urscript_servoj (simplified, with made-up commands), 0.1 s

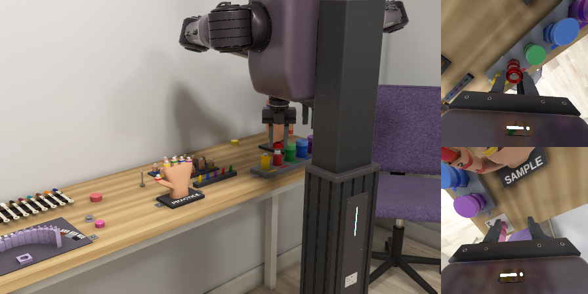R joints 92 75 -116 109 -66 -7 47, 389 -371 856, 0 0 -100, 97 -25 0, 57. L joints 84 -12 -109 95 -73 -8 158, 277 -119 855, -1 0 -100, -63 -77 1, 36. Torso joints 761. Base. Camera -920 921 1364, 79 -53 -31, -56 -83 -1
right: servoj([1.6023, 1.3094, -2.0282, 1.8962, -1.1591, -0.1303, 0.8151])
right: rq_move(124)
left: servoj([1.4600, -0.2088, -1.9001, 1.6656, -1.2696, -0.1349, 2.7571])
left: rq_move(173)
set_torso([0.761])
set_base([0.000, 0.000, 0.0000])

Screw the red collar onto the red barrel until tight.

left: servoj([1.4610, -0.2023, -1.8997, 1.6740, -1.2702, -0.1366, 2.7583])
left: rq_move(186)
set_base([0.000, 0.000, 0.0002])
